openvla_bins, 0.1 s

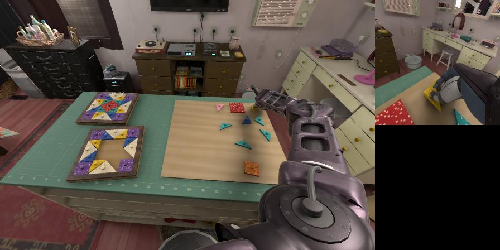R 382 -107 812, -18 24 95, 93 -26 24, 1, tips 13 28 104, 13 47 105, 6 36 61, -8 34 54, -18 33 49. Base. Head -28 48. Camera 1416, 0 -67 -74

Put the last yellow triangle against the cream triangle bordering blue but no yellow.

121 121 119 128 123 123 0 128 128 128 128 128 128 128 128 128 128 128 128 128 128 128 128 128 128 128 128
